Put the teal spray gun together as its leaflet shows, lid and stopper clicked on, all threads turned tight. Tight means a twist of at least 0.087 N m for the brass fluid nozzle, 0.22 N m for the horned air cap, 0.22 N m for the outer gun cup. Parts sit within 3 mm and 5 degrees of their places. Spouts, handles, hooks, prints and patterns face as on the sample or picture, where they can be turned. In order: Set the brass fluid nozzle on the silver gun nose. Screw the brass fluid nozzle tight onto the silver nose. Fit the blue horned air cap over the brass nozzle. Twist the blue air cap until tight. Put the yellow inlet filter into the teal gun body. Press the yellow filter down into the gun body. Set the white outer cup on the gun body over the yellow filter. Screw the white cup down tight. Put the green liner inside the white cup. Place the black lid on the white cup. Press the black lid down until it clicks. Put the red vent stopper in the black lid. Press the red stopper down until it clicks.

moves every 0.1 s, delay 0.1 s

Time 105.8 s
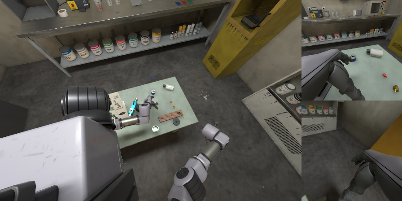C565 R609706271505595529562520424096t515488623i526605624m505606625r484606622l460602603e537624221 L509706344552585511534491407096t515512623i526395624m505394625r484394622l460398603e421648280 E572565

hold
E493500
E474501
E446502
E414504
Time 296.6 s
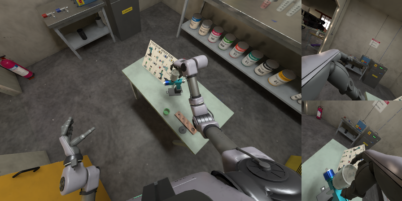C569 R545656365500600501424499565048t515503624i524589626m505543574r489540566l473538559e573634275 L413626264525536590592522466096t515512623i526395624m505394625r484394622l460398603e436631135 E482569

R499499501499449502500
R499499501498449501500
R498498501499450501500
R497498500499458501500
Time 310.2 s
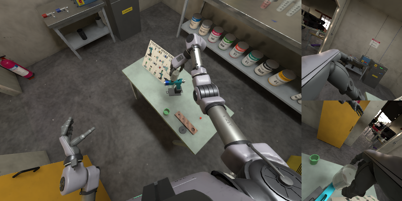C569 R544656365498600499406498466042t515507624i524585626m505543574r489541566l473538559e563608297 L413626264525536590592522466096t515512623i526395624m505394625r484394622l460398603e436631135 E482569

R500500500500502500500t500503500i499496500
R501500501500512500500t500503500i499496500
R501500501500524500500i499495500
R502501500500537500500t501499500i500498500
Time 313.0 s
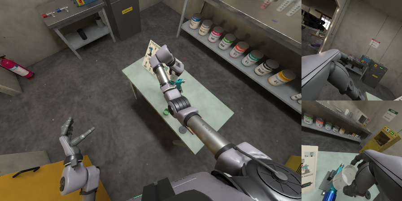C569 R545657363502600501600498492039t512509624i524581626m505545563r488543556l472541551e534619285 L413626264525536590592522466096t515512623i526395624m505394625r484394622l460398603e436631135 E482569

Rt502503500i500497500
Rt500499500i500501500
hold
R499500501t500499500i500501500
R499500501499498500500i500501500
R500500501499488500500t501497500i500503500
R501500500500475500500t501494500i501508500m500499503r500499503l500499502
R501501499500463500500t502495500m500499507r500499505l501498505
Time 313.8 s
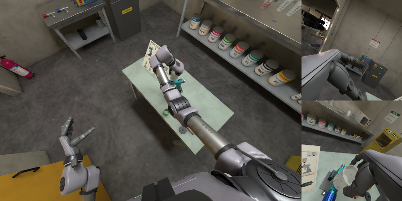C569 R545657363502600501599498511044t513506624i524585626m505544563r488543556l472540551e534623281 L413626264525536590592522466096t515512623i526395624m505394625r484394622l460398603e436631135 E482569

R501501500500454500500m500499508r500499505l501498506
R501500501500450500500i500501500m500500506r500499505l500498505
R502500501500449499500m500500505r500499505l500499503
R502500501500448499500r500499504l500500502
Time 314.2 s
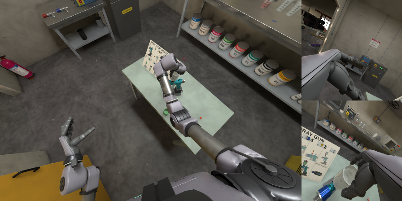C569 R545657364502600501566498575048t515503624i524590626m505543572r489541563l473538558e541636269 L413626264525536590592522466096t515512623i526395624m505394625r484394622l460398603e436631135 E482569

R501500501500448500500
R500500502500449501500l500500501
R500500502499447501500
R500500502499448500500
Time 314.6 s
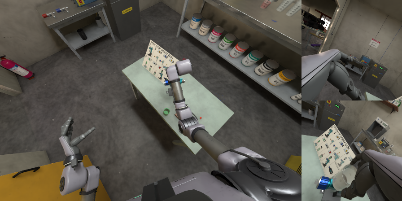C569 R546657364501600502503498600048t515503624i524589626m505543574r489540565l473538559e558640266 L413626264525536590591522466096t515512623i526395624m505394625r484394622l460398603e436631135 E482569

R499499502500448501500
R499499502499447501500
R499500502499447501500
R499500501499447501500
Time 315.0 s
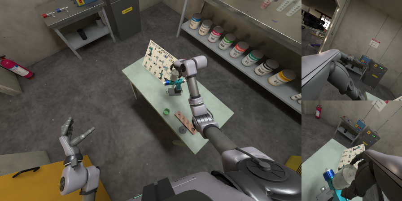C569 R545657365500600502425499566048t515503624i524589626m505543574r489540565l473538559e573634274 L413626264525536590592522466096t515512623i526395624m505394625r484394622l460398603e436631135 E482569

R499499500498448501500
R499499501498448501500
R499499501499451501500
R498499500499458501500
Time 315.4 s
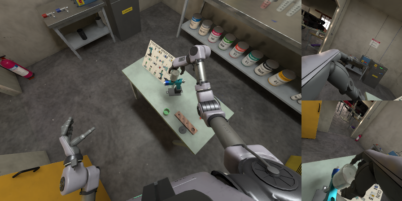C569 R545657365499600500400499503048t515503624i524589626m505543574r489540565l473538559e569618291 L413626264525536590592522466096t515512623i526395624m505394625r484394622l460398603e436631135 E482569

R498499499499469500500
R499499499500483499500
R500499500500494499500
hold
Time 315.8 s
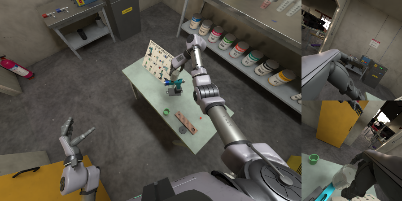C569 R544657365499600500406499465048t515503624i524589626m505543574r489540565l473538559e563608298 L413626264525536590592522466096t515512623i526395624m505394625r484394622l460398603e436631135 E482569

R500500500
Rt500501500i500499500
Rt500505500i499496500
hold
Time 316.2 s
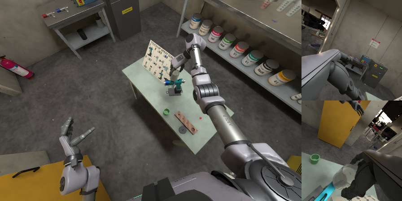C569 R544657365499600499406499465047t515503624i524589626m505543574r489540565l473538559e563608298 L413626264525536590592522466096t515512623i526395624m505394625r484394622l460398603e436631135 E482569

Rt500504500i499496500
Rt500504500i499496500
Ri499496500
R500500500500502500500t500503500i499496500
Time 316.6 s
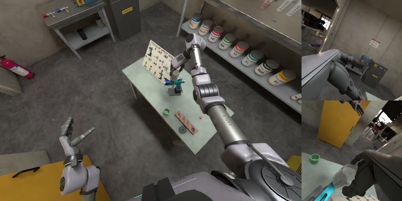C569 R544657365499600499406499465038t515510624i524583626m505543574r489540565l473538559e563608298 L413626264525536590592522466096t515512623i526395624m505394625r484394622l460398603e436631135 E482569

R501500500500513500500t500503500i500501500
R502500500500526500500t500498500i500501500
R502501500500539500500t501502500i500495500
R502501500500549500500t501506500i499490499m500500497r500500498l500500498
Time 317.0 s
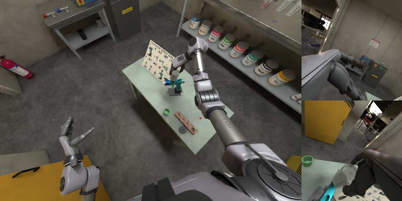C569 R545657365500600500400500501038t515510624i524583626m505543574r489540565l473538559e570620289 L413626264525536590592522466096t515512623i526395624m505394625r484394622l460398603e436631135 E482569

R502500498500553501500t501509500i499489499r500500497
R502500498501555501500t500510500i499489499m500500497l500500497
R502500498501554500500t501510499m500500497r500500497
R501500498500554500500t502509499m500500497r500500497l500500498
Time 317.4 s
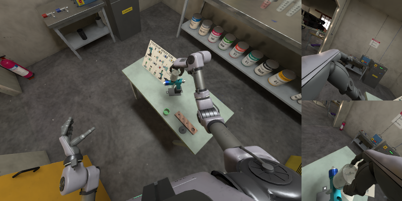C569 R545657365499600500433499574035t513512625i524581626m505543570r489540562l473538556e573635273 L413626264525536590592522466096t515512623i526395624m505394625r484394622l460398603e436631135 E482569

R501501498500554500500t503509499i499489499m500500497l500500498
R500501498500555500500m500500497r500501497l500500498
R499500498500555499500
R499500498500554498500m500500497r500501497l500501498
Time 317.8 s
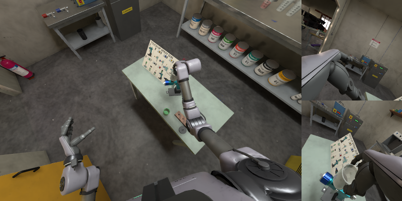C569 R546657364498600501508499600035t514512624i524581626m505543566r488541558l473538554e555641265 L413626264525536590592522466096t515512623i526395624m505394625r484394622l460398603e437631135 E482569

R498500498500554498500
R497500498499553499500
R497500498499545499500t504509500m500501498r500501499l500501498
R498500499499533498500
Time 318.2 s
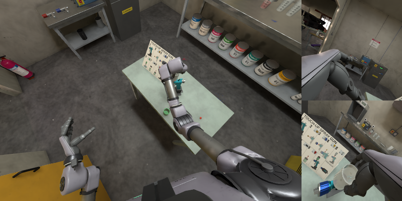C569 R545657363499600502574499567035t511512624i524581626m505544564r488542556l473539552e540635269 L413626264525536590592522466096t515512623i526395624m505394625r484394622l460398603e437631135 E482569

R499500499499519498500t508508500m500501499r500501499l500501499
hold
hold
Rt511508500l500501500
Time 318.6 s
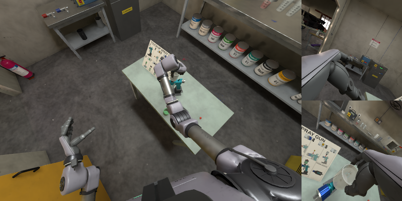C569 R545657363501600501583498555035t510513624i524581626m505545563r488543556l472540551e538633272 L413626264525536590592522466096t515512623i526395624m505394625r484394622l460398603e436631135 E482569

Rt511511499i498486498r500500501
Rt512521497i498477495m500500501l500500501
Rt512527495i497470493
Rt512527495l500500499
R499500500500503500500t512527495m500500499l500500499
R499500500500508500500t513527495r500500499
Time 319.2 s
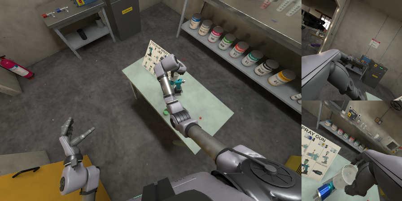C569 R545657363501600501584498554034t510514624i524580626m505545563r488543556l472540551e538633272 L413626264525536590592522466096t515512623i526395624m505394625r484394622l460398603e436631135 E482569

R499500499500513500500
R498500499500519500500
R498500499500524500500t516527495
R498500499500527500500
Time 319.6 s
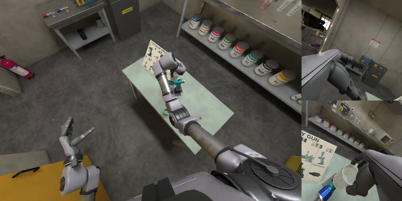C569 R545657363501600501593498536032t505515623i524580626m505545563r488543556l472540551e536629276 L413626264525536590592522466096t515512623i526395624m505394625r484394622l460398603e436631135 E482569

R498500498500527500500t522526495
R497499500500523501500t525526495i497470492
R497499501500519501500
hold
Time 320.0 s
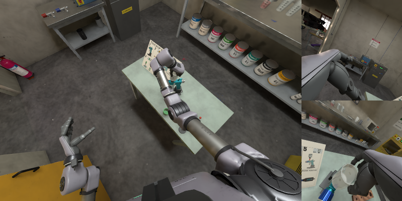C569 R545657362502600500600498506029t503517623i523579625m505545563r488543556l472540551e534623281 L413626264525536590592521466096t515512623i526395624m505394625r484394622l460398603e436631135 E482569

R497499503500507500500
hold
hold
Rt517520497i497477495
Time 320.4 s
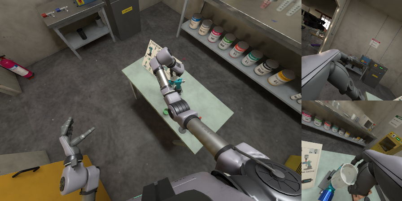C569 R545657362502600499600498505028t503518623i523579625m505545563r488543556l472540551e534622282 L413626264525536590592521466096t515512623i526395624m505394625r484394622l460398603e436631135 E482569

R497499504501504501500t507506500i498492499
Rt500499500i500501500
hold
Rt503498501
Rt503498501i500499500
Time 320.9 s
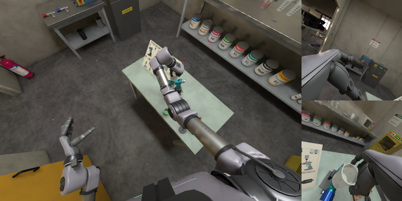C569 R545657362502600500600498503032t500517622i524583625m505545563r488543556l472540551e534622283 L413626264525536590592522466096t515512623i526395624m505394625r484394622l460398603e436631135 E482569

Rt502497500i500501500
Rt506491500i500504500m500499503r500499503l500499502
R499500500500501500500t510487501i501508500m500499507r500499505l501498505
R500499500t509488501i501511500m500498507r500499505l501498506
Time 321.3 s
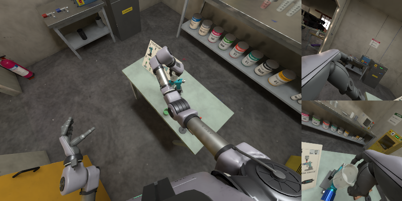C569 R544657363501600500600499501039t505510623i524586626m505544564r488542557l472539552e534621283 L413626264525536590592522466096t515512623i526395624m505394625r484394622l460398603e436631135 E482569

R500494500t506493501i500507500m500500506r500499506l500499505
R500488500t503497501i500501500m500500505r500499505l500500504
R500482500t502500500i500498500m500501504r500499504
R500478500501499501500t502500500i500497500
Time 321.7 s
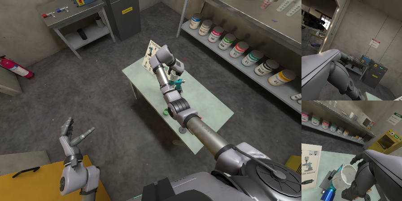C569 R544653363501600500600499501052t513501624i525593626m505543573r489541564l473538559e533620284 L413626264525536590592522466096t515512623i526395624m505394625r484394622l460398603e436631135 E482569

R501478497507491507500
R502482493512482513500i500499500
R502487487512475513500
R501489485511470510500
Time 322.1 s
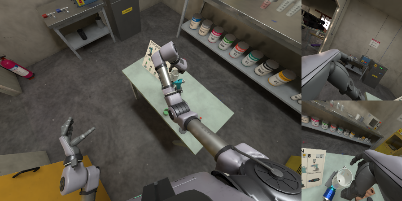C569 R544644361487599511597510520051t515501624i525591626m505544574r489540566l473538559e537630275 L413626264525536590592522466096t515512623i526395624m505394625r484394622l460398603e436631135 E482569

R500493484509468505500
R499497482507466502500
R498500481506466498500
R498503480506467496500
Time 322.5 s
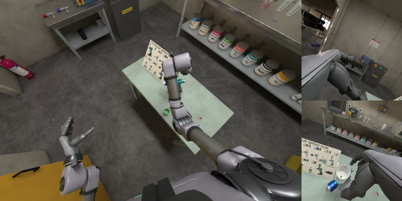C569 R543642353475596513575511566051t515501624i525591626m505544574r489540566l473538559e545641262 L413626264525536590592522466096t515512623i526395624m505394625r484394622l460398603e436631135 E482569

R497506479506467494500
R497508478506466492500
R497510478506467490500
R497513478506468490500
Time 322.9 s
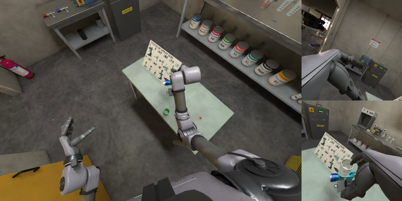C569 R542645344479597510534497594051t515501624i525591626m505544574r489540566l473538559e552647249 L413626264525536590592522466096t515512623i526395624m505394625r484394622l460398603e436631135 E482569

R496515478506469489500
R496517477506468488500
R496520476506468488500
R497522475506468488500
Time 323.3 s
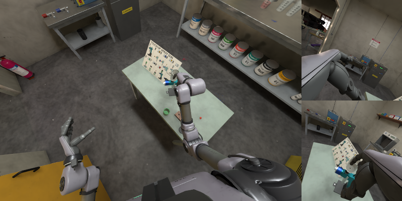C569 R541652334492599512484486598051t515501624i525591626m505544574r489540566l473538559e560651236 L413626264525536590592522466096t515512623i526395624m505394625r484394622l460398603e436631135 E482569

R496525475506469489500
R496528475507469489500
R496531474507469489500
R497534472508468489500
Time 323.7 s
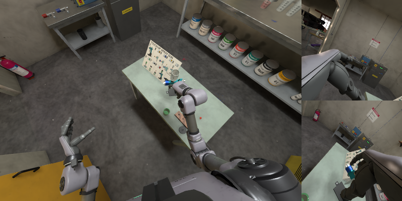C569 R540665322503597523434485573051t515501624i525591626m505544574r489540566l473538559e570652222 L413626264525536590592522466096t515512623i526395624m505394625r484394622l460398603e436631135 E482569

R497540471509467490500
R497545470509467491500
R496549471510469493500
R497553472510471495500
